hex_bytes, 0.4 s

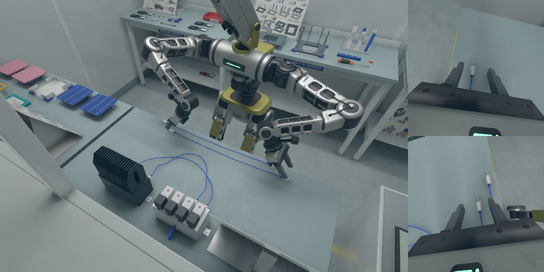R -173 779 828, -50 82 27, 47 0 88, 54. L 329 779 541, 51 79 -33, -54 0 -84, 55. Base. Camera 848, -1 73 69, 100 1 0

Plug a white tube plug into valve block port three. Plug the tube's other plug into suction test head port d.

7ED81B8327D880784981E7FD7E883C82D7FA7CE808800800800
